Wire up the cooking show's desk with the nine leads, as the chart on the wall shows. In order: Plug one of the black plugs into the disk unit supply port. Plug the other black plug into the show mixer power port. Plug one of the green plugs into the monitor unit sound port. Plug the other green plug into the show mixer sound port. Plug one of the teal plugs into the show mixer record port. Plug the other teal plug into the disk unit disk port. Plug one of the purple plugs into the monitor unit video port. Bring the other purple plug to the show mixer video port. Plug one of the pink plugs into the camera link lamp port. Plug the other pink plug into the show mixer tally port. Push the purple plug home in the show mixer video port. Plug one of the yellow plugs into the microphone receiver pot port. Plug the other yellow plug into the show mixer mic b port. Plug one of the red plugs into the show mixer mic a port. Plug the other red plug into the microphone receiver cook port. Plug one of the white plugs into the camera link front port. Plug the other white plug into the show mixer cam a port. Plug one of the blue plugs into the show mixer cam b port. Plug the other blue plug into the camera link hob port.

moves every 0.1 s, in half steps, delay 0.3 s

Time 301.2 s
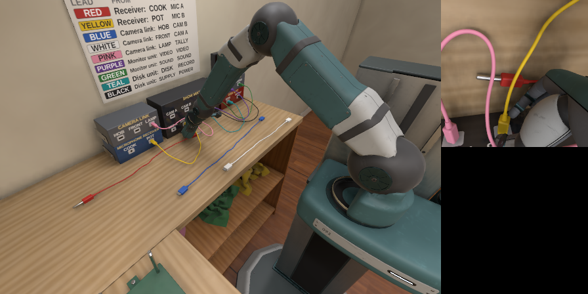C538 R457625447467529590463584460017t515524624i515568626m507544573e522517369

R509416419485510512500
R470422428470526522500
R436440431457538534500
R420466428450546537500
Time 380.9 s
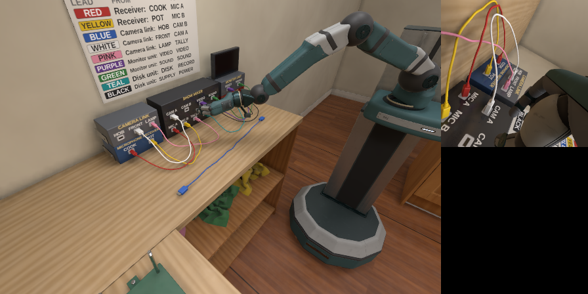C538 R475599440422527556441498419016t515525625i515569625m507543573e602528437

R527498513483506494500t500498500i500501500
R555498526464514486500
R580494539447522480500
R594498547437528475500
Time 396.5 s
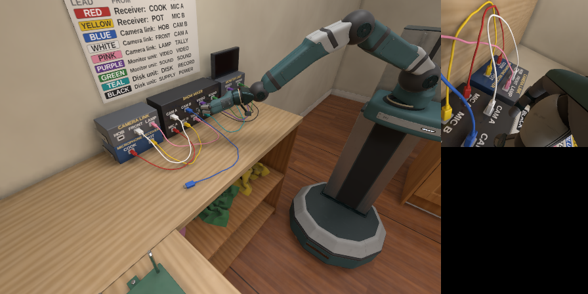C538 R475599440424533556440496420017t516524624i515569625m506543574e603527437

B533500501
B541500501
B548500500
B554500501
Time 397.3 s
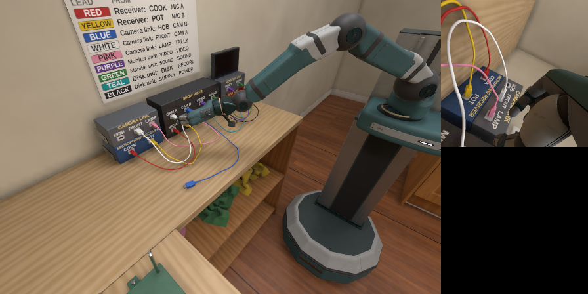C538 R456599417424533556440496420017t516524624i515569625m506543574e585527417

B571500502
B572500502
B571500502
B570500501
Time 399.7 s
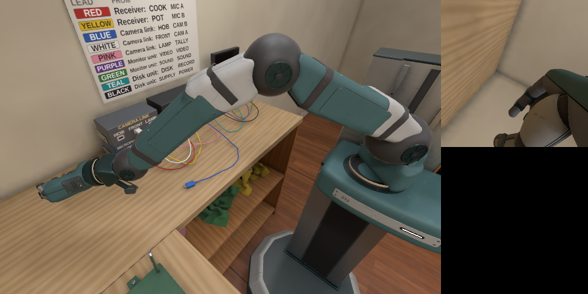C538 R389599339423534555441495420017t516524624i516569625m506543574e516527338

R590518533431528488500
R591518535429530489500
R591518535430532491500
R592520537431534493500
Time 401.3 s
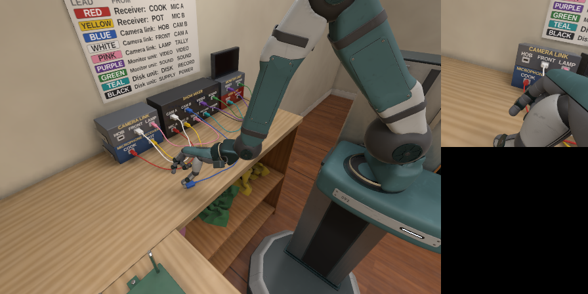C538 R465617361443577472433475570019t516523624i516571625m506544574e539501353

R528522511482516503500
hold
hold
R501500502
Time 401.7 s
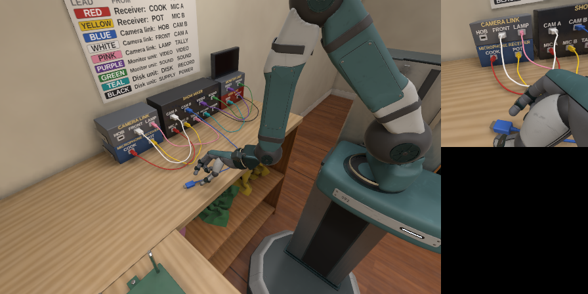C538 R479623365433565464453499588019t516523624i516571625m506544574e537503358

R499502503
R486504503503498497500
R470508505504496494500
R458518508505494491500
R456528509505494490500
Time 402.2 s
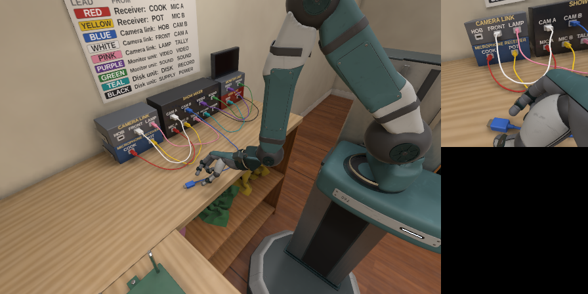C538 R479624366432564464454500589019t516523624i516571625m506544574e536505358

R472532507
R493530503
R501516502
hold
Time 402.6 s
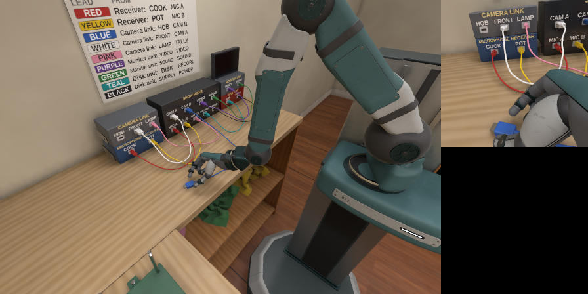C538 R471628367437569464450500587019t516523624i516571625m506544574e534507359

Rt499500500
Rt499505500i499496500
hold
Rt500505500i500495500
Rt499505500i500495500
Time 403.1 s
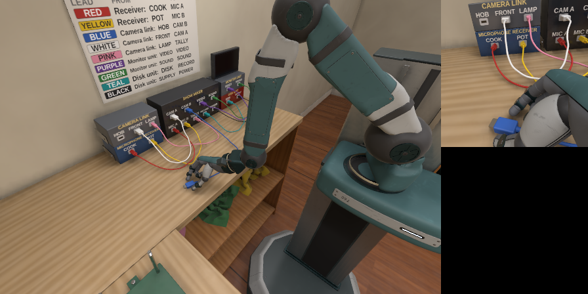C538 R470632368438569464450500587019t516523624i516571625m506544574e531510359

Rt499505500i500495500
Rt499505500i500495500
Rt500505500i501494500
R500502500t500503499i501497499
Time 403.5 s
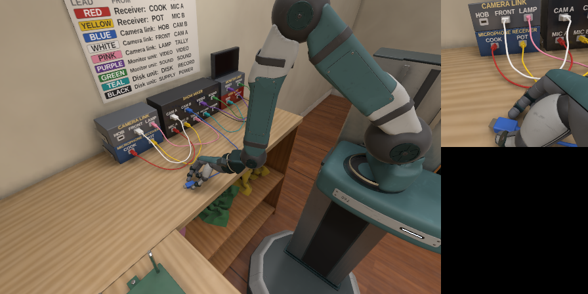C538 R470632368438570464450500587011t516529625i515566626m506543574e531510359

Rt500507498i501493498m500500498
Rt500507497i501493497m500500497
Ri501494498m500500497
Rt499505498i500495498m500500497
Rt499504499i500497499m500500497
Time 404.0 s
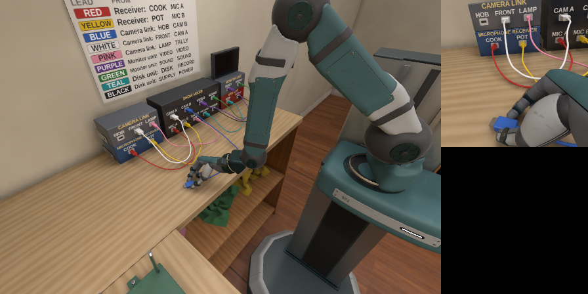C538 R470632368438569464450500587006t516531625i516562626m506544573e531510359

Rm500500497
hold
hold
hold
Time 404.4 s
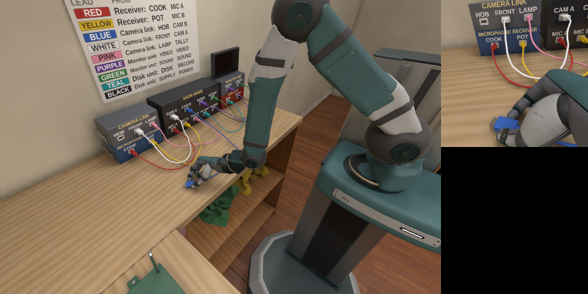C538 R470632368438569464450500587007t516531624i515563625m506544569e530510359

R501488502497502499500
R501466504491506495500
R502458510480514488500
R504474516466526479500
R504490520455534473500
R502496521454540471500t501506499i501495499
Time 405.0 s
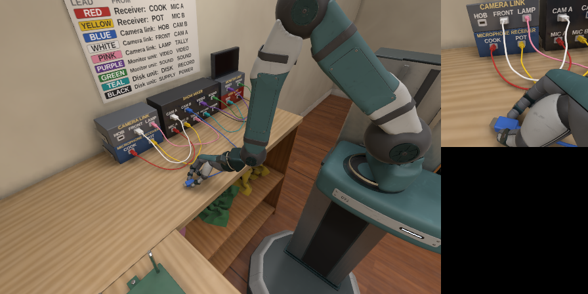C538 R470629368438569463452503588007t515531624i515563625m506544568e534507359

R504496522458542469500i501494499m500500499
R506496521460544469500t501507498i501493498m500501498
R506496521463546467500t501508498i501492498m500500497
R506498521465546465500t501509497i501491497m500500497
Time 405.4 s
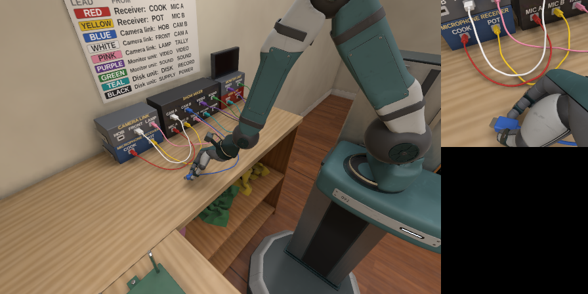C538 R471625371441568457477537590006t515531624i515563625m506544568e542499357

R506496521469548465500m500501497
R504496520473550463500
R504496520476550462500
R503496518478550461500
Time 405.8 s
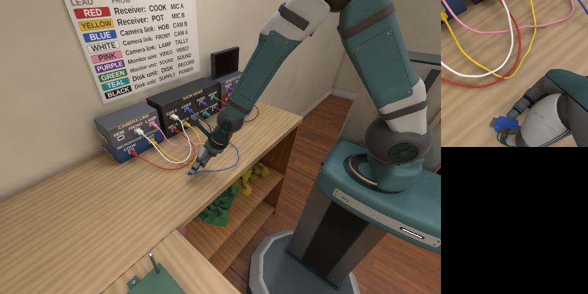C538 R472624375442570458518562577006t515532624i516562625m506544565e545497358

R502496516482552460500
R502496516486552458500
R502496516489552457500
R502498516493550455500
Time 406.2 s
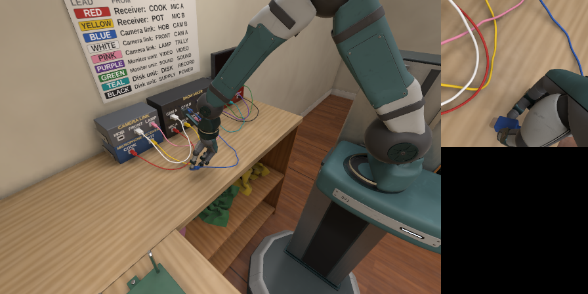C538 R473624380447578465560563550006t515532624i515562625m506545563e542500360

R500498515497548454500
R498498516501548452500
R499504513503540458500
R500516511504528471500
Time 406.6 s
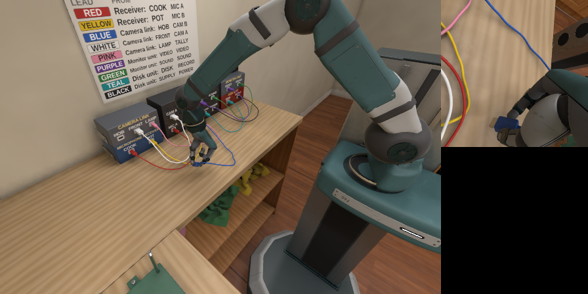C538 R474623384463590477590541516006t515532624i515562625m506545563e534508363

R501522502502514484500
R498520490t502506499i501494499
R498516484500498500500t501503500i500497500m500499502
R499516486500496500500m500499503
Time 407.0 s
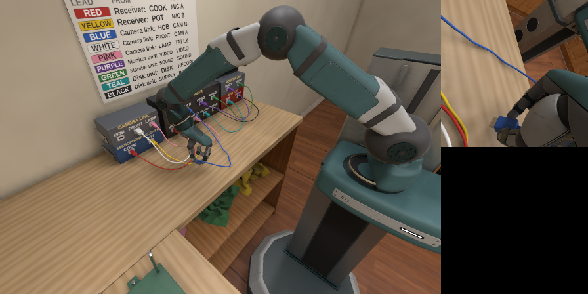C538 R475624387485598486598513488006t515532624i515562625m506545563e524521367

R501516491m500499503
R500518494i501496498m500500503
R499514496
hold
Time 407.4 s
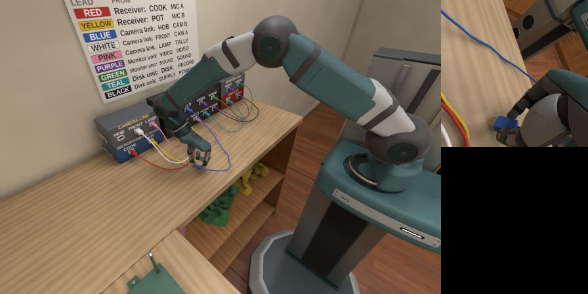C538 R475628385488598487599510488007t516531624i515563626m506544564e522524366

hold
hold
Rt500502500i500498500
Rt500501500i500500501
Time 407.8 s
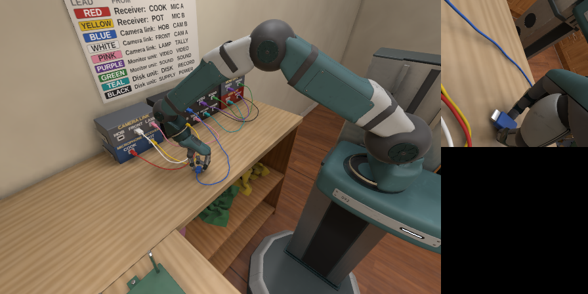C538 R474631384488598487599510488007t516531625i516563625m506544567e521525366

Rt500498500i500502500
Rt500496500i500504500
Rt500491499i500507499m500500502
Rt500493500i500505500m500499503
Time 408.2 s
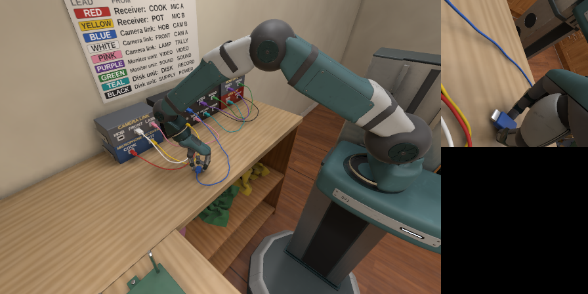C538 R474631384488598487599510488008t516531625i515564626m506544567e521525366

Rt500496500m500499504
Rm500499504
R502476499m500500502
R502436499m500500502
